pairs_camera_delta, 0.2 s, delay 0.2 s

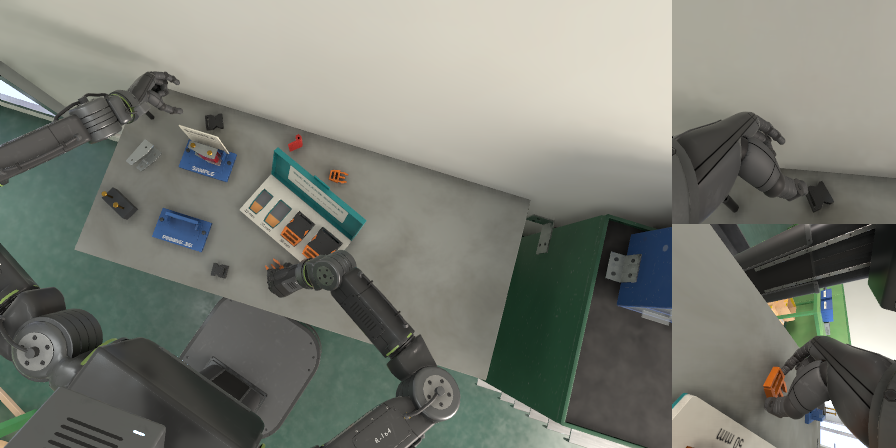R -136 118 1041, -40 -28 87, -73 67 -12, 23, tips 13 14 104, 12 60 105, 5 38 52, -9 36 47, -18 35 43. L -353 -283 976, 56 4 83, 15 98 -15, 37, tips 13 -5 105, 12 -73 106, 5 -37 63, -8 -34 55, -18 -33 50. Base. Camera 1911, 2 -15 -99

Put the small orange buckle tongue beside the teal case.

R: position x=+6 y=+1 z=-7 rotation rx=-0.6 ry=+1.2 rz=+1.3 grip=+10 thumb thumb_x=+0 thumb_y=-9 thumb_z=+0 index index_x=+0 index_y=+10 index_z=+0 middle middle_x=+0 middle_y=-1 middle_z=+4 ring ring_x=+0 ring_y=+0 ring_z=+1 little little_x=+0 little_y=-1 little_z=+3 | L: position x=+16 y=+12 z=+58 grip=+1 thumb thumb_x=+0 thumb_y=+0 thumb_z=+0 index index_x=+0 index_y=+0 index_z=+0 middle middle_x=+0 middle_y=+0 middle_z=+0 ring ring_x=+0 ring_y=+0 ring_z=+0 little little_x=+0 little_y=+0 little_z=+0 | base forward=+0 left=+0 turn_left=+0.0
